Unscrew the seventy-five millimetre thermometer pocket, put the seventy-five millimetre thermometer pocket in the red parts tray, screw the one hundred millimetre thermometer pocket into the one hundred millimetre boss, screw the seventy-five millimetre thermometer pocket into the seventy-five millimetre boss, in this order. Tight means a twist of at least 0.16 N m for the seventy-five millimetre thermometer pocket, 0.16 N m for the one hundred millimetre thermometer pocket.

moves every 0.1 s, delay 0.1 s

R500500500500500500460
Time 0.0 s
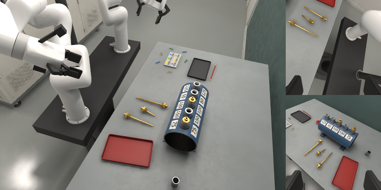C547 R446611380582555515525488404089e396609470 L503619477463580453409459503089e452584582

R506502500502502502460
R515504501505504505460
R531509502510508510467
R546513503515513515500e522499503
R558516504517518519500e528499503
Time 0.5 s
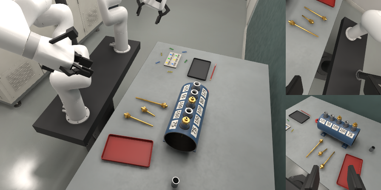C547 R454613381578561514518500402044e398609471 L502619477463580453409459503089e452584582

R563518505518521520500e530498501
R563518504517523520500e529497498
R564519504516524520500e530494494
R565518504514525520500e532493491
R565519505513526519500e535492487
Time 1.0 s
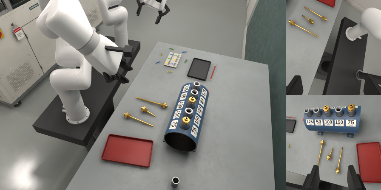C547 R486622383556582510475528407044e413607470 L503619477463580453409459503089e452584582

R565518504511528519500e537493484
R564518504509528519500e540494480
R564517504507528518500e544496476
R565517504506529518500e548500472
R565517504504530517500e552505468
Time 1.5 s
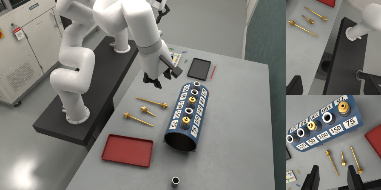C547 R519632385528596505426525438044e433603460 L503619477463580453409459503089e452584582

R564517504502530517500e556512463
R558521503500527515500e554519462
R551527503499524513500e549524463
R534531501500517509500
R516529500500508504500
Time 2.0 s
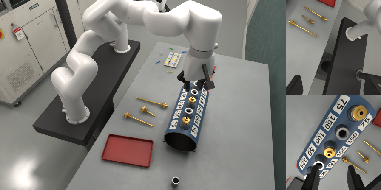C547 R548643387501600500402501481044e460610442 L503619477463580453409459503089e452584582

R504520499
R500509501
R500502500
hold
hold
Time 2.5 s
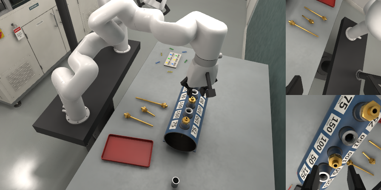C547 R551650387500600500401500484044e464614440 L503619477463580453409459503089e452584582

R499506501500500500497
R497513502
R497519503500501500500
R497519503
R498517501
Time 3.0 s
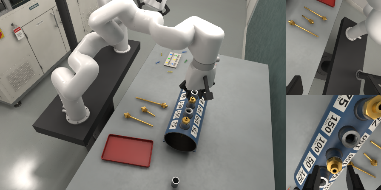C547 R550655388500600500401500485041e464615443 L503619477463580453409459503089e452584582

R499513500
R500507500
hold
hold
hold
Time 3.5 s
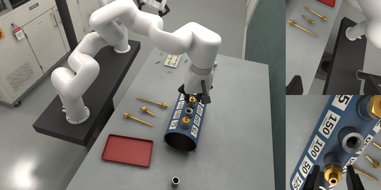C547 R549660388500600500401500485041e463617446 L503619477463580453409459503089e452584582

R500500500500500499460
hold
hold
hold
R500499500500496500500
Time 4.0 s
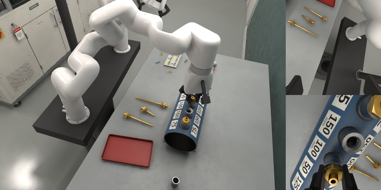C547 R549660388501600500401501485026e463617447 L503619477463580453409459503089e452584582

R500499500500478500500
R500499500500457500500
R500499500499445500500e496492496
R500499500499443500500e495492496
R500499500500444500500e495491495
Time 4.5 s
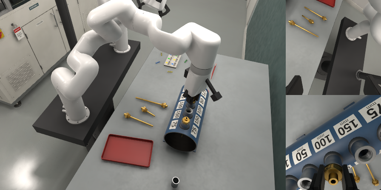C547 R549660388500600500427500432026e462614446 L503619477463580453409459503089e452584582

R500499500500444500500
R500499500500443500500
R500499499500443500500
R500499499500443500500
R500499499500445500500
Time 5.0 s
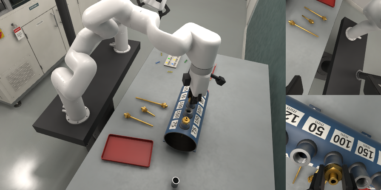C547 R549660389500600500518500402026e458609442 L503619477463580453409459503089e452584582

R500499499499444500500
R500499499499444500500
R500499499500444500500
R500499499500444500500
R500499499500444499500
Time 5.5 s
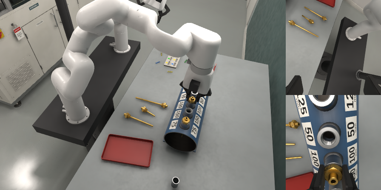C547 R549660389500600500592500462026e455603438 L503619477463580453409459503089e452584582

R500499499500444499500
R500499499500443500500
R500499499500448500500
R500499499500466500500
hold
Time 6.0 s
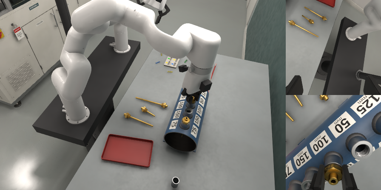C547 R549660389500600500585500553026e452599433 L503619477463580453409459503089e452584582

hold
hold
R500499499500500500514
hold
R500500500
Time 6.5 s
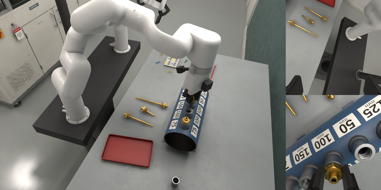C547 R549660388500600500582500558036e452599432 L503619477463580453409459503089e452584582

hold
R501501502500514500500
R500500501500537500500
R500500501500554500500
R500500500500561500500
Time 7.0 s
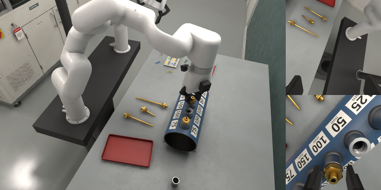C547 R549660389500600500596500528040e452600433 L503619477463580453409459503089e452584582

R500501500500561500500
R500501500500561500500
R500500500500561500500
R500500499500562500500
R500500500500561500500
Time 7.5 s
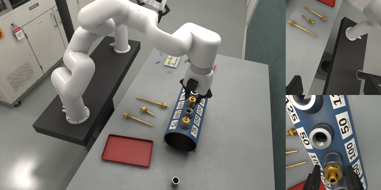C547 R549660388500600500569500428040e456605439 L503619477463580453409459503089e453584582

R500500500500560500500
R500500500501561500500
R500501500501562500500
R500501500500562500500
R500500500500561500500
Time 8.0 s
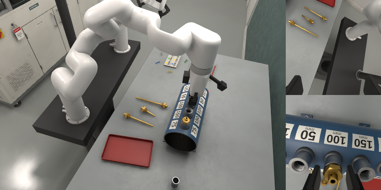C547 R549660388500600500468500405040e460610443 L503619477463580453409459503089e452584582

R500500500500560500500
R500500499500561500500
R500501500500562500500
R500500500500562500500e507513505
R500500500501562500500e507513504
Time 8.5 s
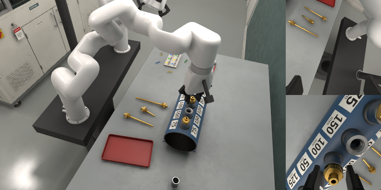C547 R549660388500600500401500484040e463616446 L503619477463580453409459503089e452584582

R500500500501562500500e507512503
R500500499500561500500
R500500500500561500500
R500501501500561500500
R500501499501562500500
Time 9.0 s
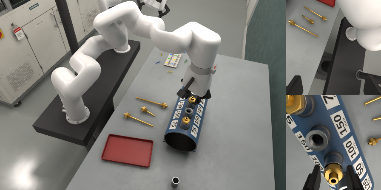C547 R549660389500600500440501580040e466622448 L503619477463580453409459503089e452584582

R500501499501549500500
R500500500500525500500
hold
hold
hold
R500500500500500500460
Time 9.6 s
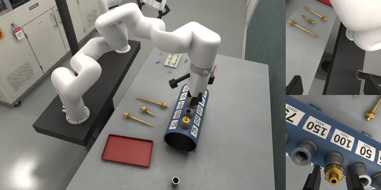C547 R549660388500600500491500600040e467624448 L503619477463580453409459503089e452584582

hold
hold
hold
hold
hold
R500500499500487500500e501501500
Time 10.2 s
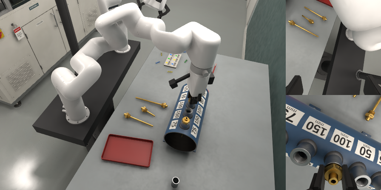C547 R549660389500600500491500600026e467624448 L503619477463580453409459503089e452584582

R500500499500464500500e499498499
R500500499500447500500e497494499
R500500499500440500500e495491499
R500500499500439500500e495490498
R500500499500438500500e495490498
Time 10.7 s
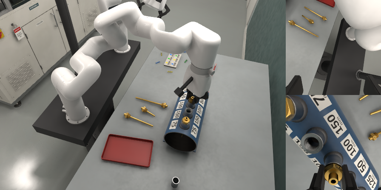C547 R549660389500600500434500575026e466622448 L503619477463580453409459503089e452584582

R500500499500439500500
R500500499500440500500
R500500499500439500500
R500500499500439500500
R500500499500439500500
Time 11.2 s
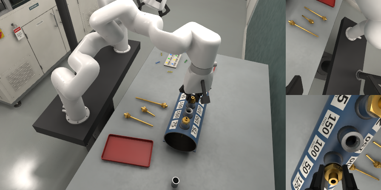C547 R549660389500600500403500476026e463616446 L503619477463580453409459503089e452584582

R500500499500439500500e494491496
R500500499500439500500e495491496
R500500499500440500500
R500500499500439500500
R500500499500438500500
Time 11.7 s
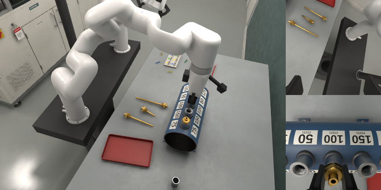C547 R549660389500600500474500403026e460611444 L503619477463580453409459503089e452584582

R500500499500439500500
R500500499500440500500
R500500499500440500500
R500500499500440499500
R500500499500440499500
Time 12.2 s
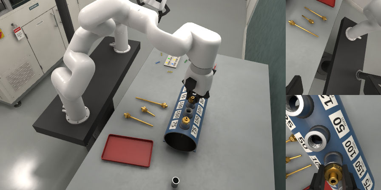C547 R549660389500600500574500433026e456605439 L503619477463580453409459503089e452584582

R500500499500439500500
R500500499500438500500
R500500499500439500500
R500500499500452500500
R500500499500475500500
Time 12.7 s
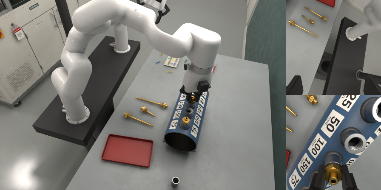C547 R549660389500600500594500533026e453600433 L503619477463580453409459503089e452584582

hold
hold
hold
R500501499500500500514
hold
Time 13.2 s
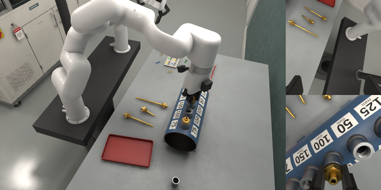C547 R549660389500600500585500553026e452599432 L503619477463580453409459503089e452584582

R500500500
hold
R501500502500513500500
R500500501500537500500
R500500501500554500500
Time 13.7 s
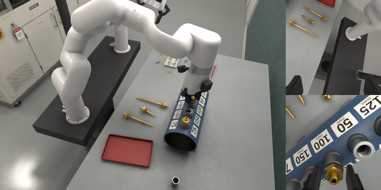C547 R549660388500600500588500548040e452599432 L503619477463580453409459503089e452584582

R500500500500561500500
R500500500500561500500
R500500500500561500500
R500500500500561500500
R500501499500561500500
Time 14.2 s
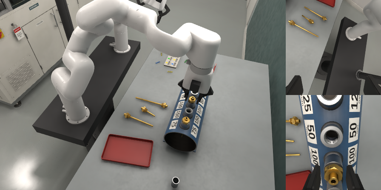C547 R549660389500600500586500450040e455604438 L503619477463580453409459503089e453584582

R500500500500561500500
R500500500500562500500
R500500500501562500500
R500501500501561500500
R500500499500561500500
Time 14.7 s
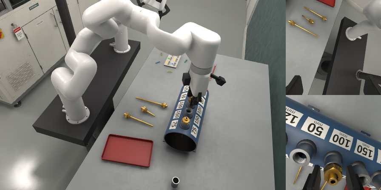C547 R549660389500600500495500400040e459610443 L503619477463580453409459503089e453584582

R500501500500561500500
R500500500500561500500
R500501500501561500500e508514505
R500500500501562500500
R500500500500562500500
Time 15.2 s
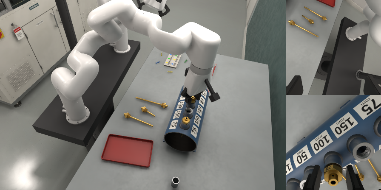C547 R549660388500600500409500458041e462616446 L503619477463580453409459503089e452584582

R500500499500562500500
R500501500501560500500
R500500500501561500500
R500500500500561500500e506511502
R500501500500561500500e507512502
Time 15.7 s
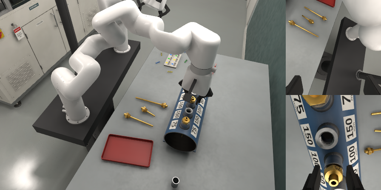C547 R549660388501600500421500562040e465620448 L503619477463580453409459503089e452584582

R500501500501560500500e506511501
R500499499501548500500
R500500500500525500500
R500500500500507500500
R500500500
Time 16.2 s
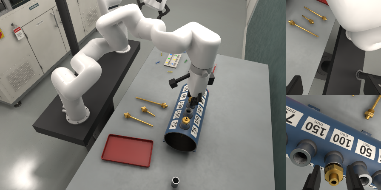C547 R549660388500600500496500600040e467625449 L503619477463580453409459503089e452584582

hold
R500500501500499500460
hold
R500500500500500500500
hold
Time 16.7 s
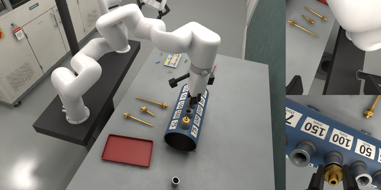C547 R549660389501600500496500600027e467625449 L503619477463580453409459503089e452584582

R500500499500496500500
R500500499500476500500
R500500499500454500500
R500500499500442500500
R500500499500440500500e496492498
